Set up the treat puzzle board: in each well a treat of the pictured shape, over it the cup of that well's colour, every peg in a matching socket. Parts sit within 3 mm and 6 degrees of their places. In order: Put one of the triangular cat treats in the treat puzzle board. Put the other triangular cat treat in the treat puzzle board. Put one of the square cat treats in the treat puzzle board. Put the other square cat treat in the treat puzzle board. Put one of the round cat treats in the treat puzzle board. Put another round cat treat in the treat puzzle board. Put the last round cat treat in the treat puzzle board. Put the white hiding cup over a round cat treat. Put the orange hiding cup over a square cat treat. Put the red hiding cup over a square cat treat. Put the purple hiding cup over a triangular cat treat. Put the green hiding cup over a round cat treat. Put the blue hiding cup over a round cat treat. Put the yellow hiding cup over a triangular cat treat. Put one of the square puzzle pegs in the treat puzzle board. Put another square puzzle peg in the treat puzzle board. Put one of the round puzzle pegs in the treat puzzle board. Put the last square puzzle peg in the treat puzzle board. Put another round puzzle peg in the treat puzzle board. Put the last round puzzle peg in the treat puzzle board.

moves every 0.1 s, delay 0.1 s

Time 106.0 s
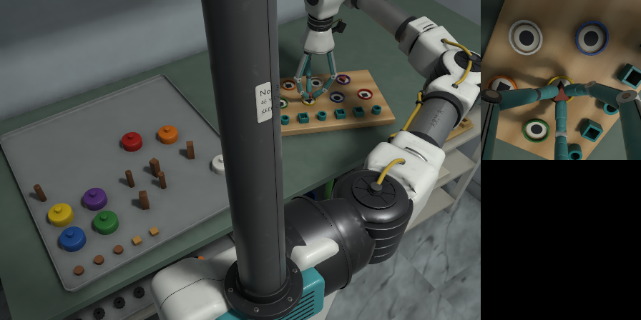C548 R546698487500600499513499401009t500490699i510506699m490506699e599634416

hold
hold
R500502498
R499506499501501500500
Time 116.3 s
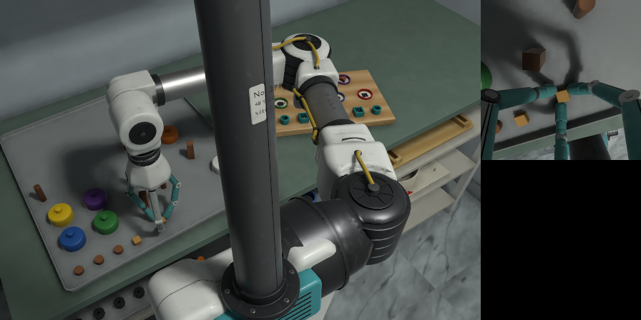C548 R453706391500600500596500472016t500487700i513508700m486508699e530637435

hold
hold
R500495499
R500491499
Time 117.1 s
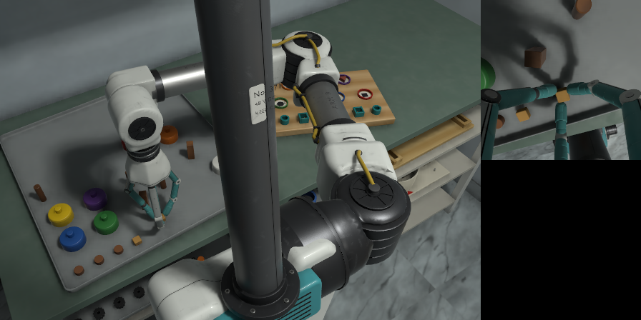C548 R454703391500600500596500472016t500487700i513508699m486508699e530635435

R499496498
hold
hold
R501493500
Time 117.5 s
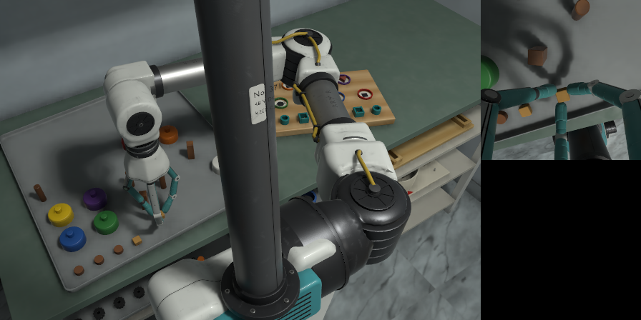C548 R453701391500600500596500472016t500487700i513508699m486508699e530634435

R504487502
R515479510500501500500
R527476520500502500500
R539477530500503500500
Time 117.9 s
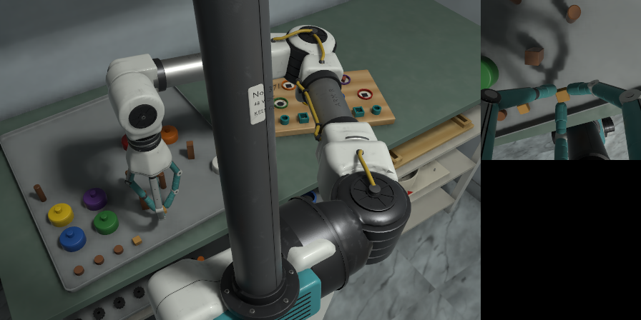C548 R456696393500600500596500471016t500487700i513508699m486508699e531633435

R548480536500504500500
R553486541500505500500i497499499m502497499
R556490542500505499500
R556494543500505499500e575500486
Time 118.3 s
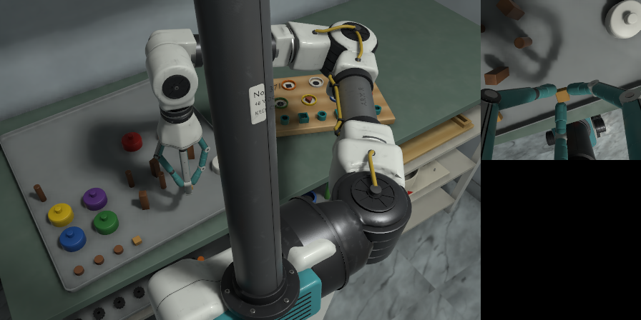C548 R473690407499600500594500466016t500487700i513508699m486507699e557631435

R557497543500505499500
R557498543500505499500
R557499542501505499500i498497499m503499499
R556499543501505499500
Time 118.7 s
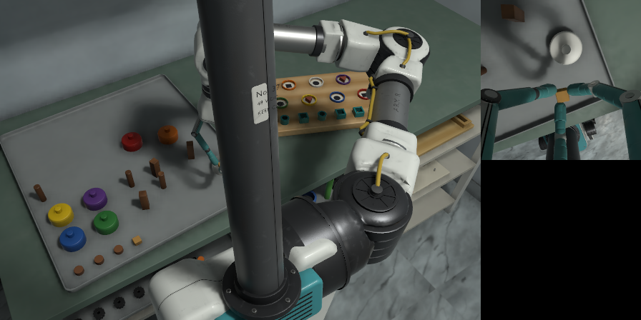C548 R489690419500600499592500462016t500487700i512509699m486507699e574631430

R556499543501505500500
R557498543500505500500
R557499543500505500500
R557499543501505499500
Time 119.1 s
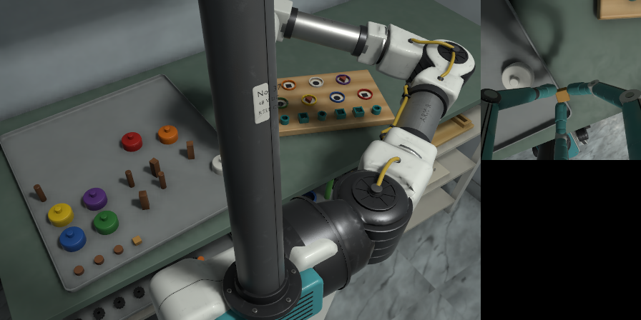C548 R508690433500600499590500457016t500487700i513508699m486508699e592633421

R557499543501505499500
R557498543501505499500
R557498543500505499500
R557498543500505500500
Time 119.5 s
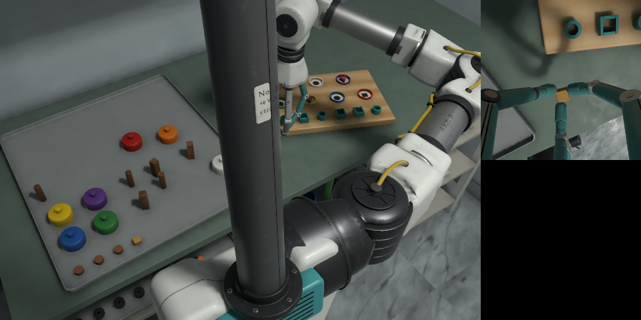C548 R526690447500600499588500452016t500487700i513508699m486508699e604633412

R557499543501505500500
R557499543501505500500
R557499543501505499500e512497488
R556499543501505499500
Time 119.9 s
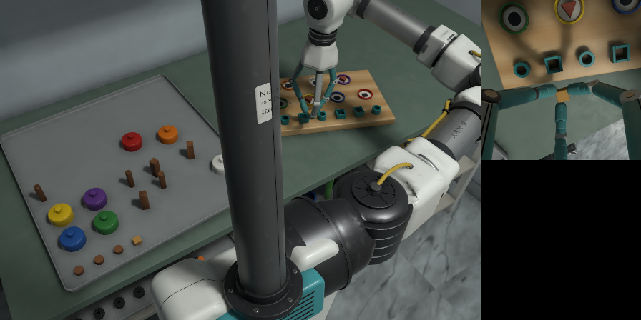C548 R547690463500600499584500446016t500487700i513508699m486508699e612634405

R557498543501505499500
R557499542501505499500
R557501542501505499500
R556504542501505499500
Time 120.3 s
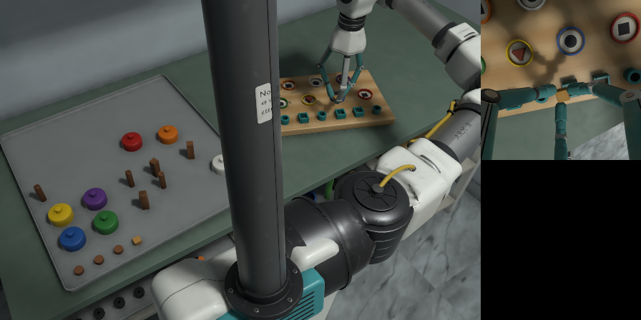C548 R563690476500600499582500442016t500487700i513508699m486508699e613633404

R553507540501505500500
R547510535501504500500
R539512528501504499500
R526513519
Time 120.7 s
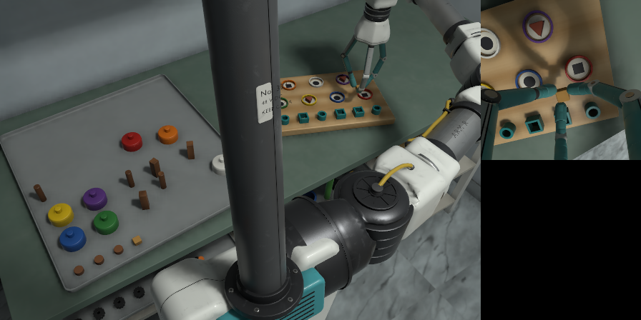C548 R580693489499600499579500438016t500487700i513508699m486508699e611633406

R515512510501502499500
R506508504
hold
hold
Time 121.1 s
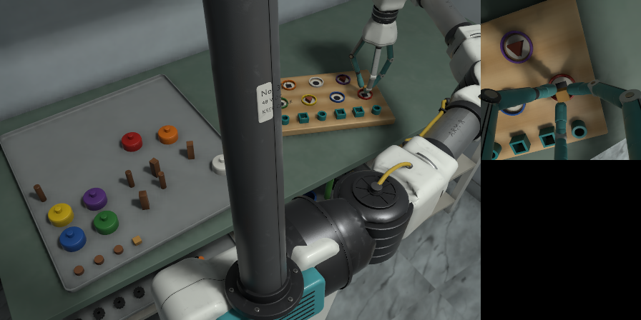C548 R585697493500600499577499437016t500487700i513508699m486508699e610634407

hold
hold
R499502498501499500500
R499505498501498500500
R499507498
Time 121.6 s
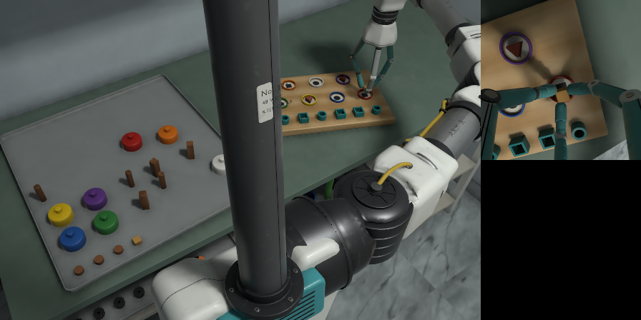C548 R585698493500600500578500437016t500487700i513508699m486508699e610634407

R500506498i498499500m502499500
R499504499t500501500i499500500m501500500
R499502499t500499500i501500500m499500500
Rt500498500i501500500m499500500
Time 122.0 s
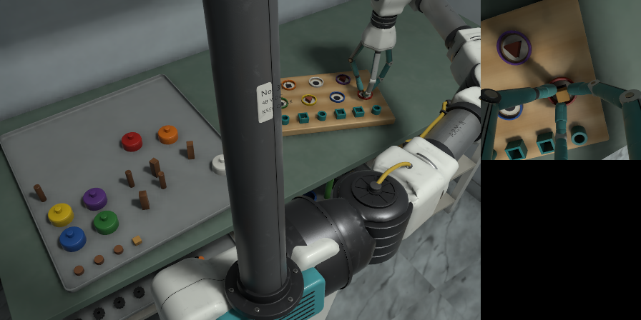C548 R585700493500600500578500438017t500487700i513509700m486508700e610635406

Rt500498500i502501500m498501500
Rt500497500i502501500m498501500
Rt500495500i503502500m497502500
Rt500494500i501501499m499501499
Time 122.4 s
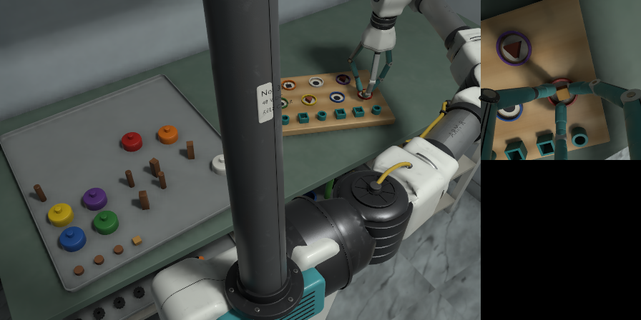C548 R585700493500600500578500438021t500486700i515509700m484509700e610635406

Ri501500500m501500500
Rt500499500m501499500
hold
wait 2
R498493497
